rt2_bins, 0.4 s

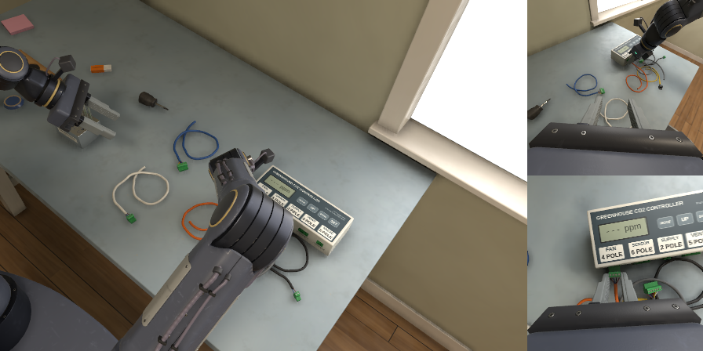R 600 -100 46, 36 -5 -93, -15 -99 0, 20. L 485 207 217, 44 -63 -64, -82 -58 0, 46. Camera 54 -392 969, 55 27 -79, 55 -83 9

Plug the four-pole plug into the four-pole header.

0 130 125 127 127 128 144 255 128 128 128 128 128 128 149
